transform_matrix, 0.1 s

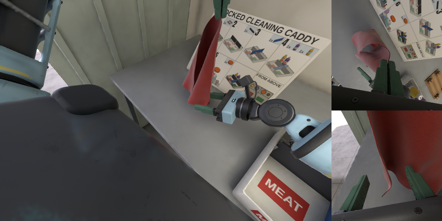R 497 139 915, -3 91 -42, 100 3 -1, 65. L 533 182 1170, 41 -7 -91, 54 -78 30, 2. Base. Head 40 54. Camera 177 47 1279, 44 38 -81, 65 -76 0
right matrix: -0.002 1.000 -0.027 0.497 0.422 0.026 0.906 0.139 0.906 -0.009 -0.422 0.915; gripper: 0.065
left matrix: 0.735 0.542 0.409 0.533 0.617 -0.783 -0.071 0.182 0.282 0.305 -0.910 1.170; gripper: 0.002
base: 0.000 0.000 0.000
head: 0.701 0.950

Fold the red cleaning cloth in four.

right matrix: -0.003 1.000 -0.027 0.497 0.423 0.026 0.906 0.139 0.906 -0.009 -0.423 0.915; gripper: 0.025
left matrix: 0.734 0.542 0.409 0.533 0.618 -0.783 -0.071 0.182 0.281 0.305 -0.910 1.170; gripper: 0.000
